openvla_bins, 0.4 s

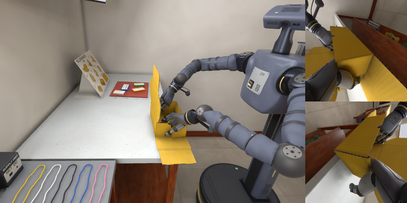R 32 35 1064, -72 50 48, -9 61 -78, 44, tips 15 22 124, 20 80 125, 4 81 125, -13 80 121, -27 80 109. L 69 153 852, -73 67 13, 14 33 -93, 23, tips 14 -39 124, 22 -103 125, 8 -51 122, -12 -65 121, -28 -75 109. Base. Camera 1326, 4 -90 -43

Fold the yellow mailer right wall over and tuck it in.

131 136 134 127 127 132 126 126 110 132 129 134 130 128 130 129 128 129 128 128 129 128 128 128 128 128 128 128 21 128 128 128 128 128 128 128 128 128 128 128 128 128 128 128 128 128 128
